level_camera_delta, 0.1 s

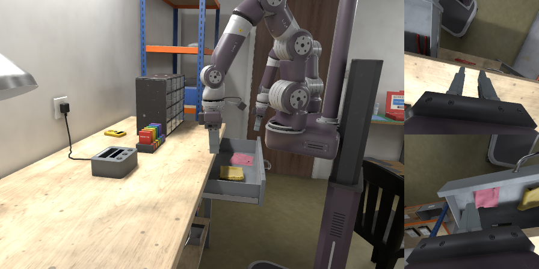R 326 381 1534, -12 99 1, -16 -1 -99, 0. L 51 277 843, 8 100 -1, -11 0 -99, 32. Base. Camera 562, 1 27 96, 100 -4 0

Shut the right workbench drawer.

R545506523501500505500 L500500500 B500500500
